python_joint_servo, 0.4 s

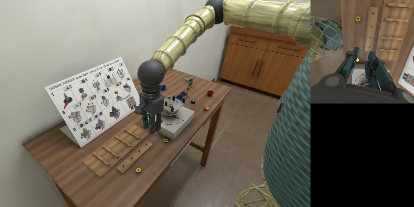R joints 89 30 73 121 80 76 17, 558 6 149, 0 -1 -100, 97 -26 0, 28. Torso joints 842. Base. Camera 238 427 648, 47 -65 -59, -81 -58 0
arm.servo_j([1.550, 0.531, 1.268, 2.106, 1.391, 1.320, 0.295])
arm.gripper.move(0.028)
torso.move(0.842)
base.move(0.000, 0.000, 0.000)

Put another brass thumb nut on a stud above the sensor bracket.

arm.servo_j([1.445, 0.350, 1.285, 2.039, 1.304, 1.334, 0.932])
